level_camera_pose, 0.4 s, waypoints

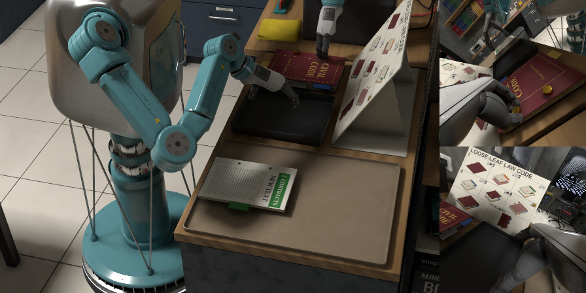R 83 1040 1469, 11 94 31, 94 0 -33, 96, tips 15 -12 123, 21 106 124, 4 106 125. L 251 1097 1781, -1 100 1, 21 -1 98, 14, tips 15 -33 125, 24 -62 126, 6 -62 125. Base. Camera 1143, -3 63 78, 100 5 0
R521760617511594531594500467096t500500500i500500500m500500500 L563774695499600501521499598014t500500500i500500500m500500500 B500500500

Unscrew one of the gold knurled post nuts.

L563774695499600500590500545019t500502500i500498500m500498500
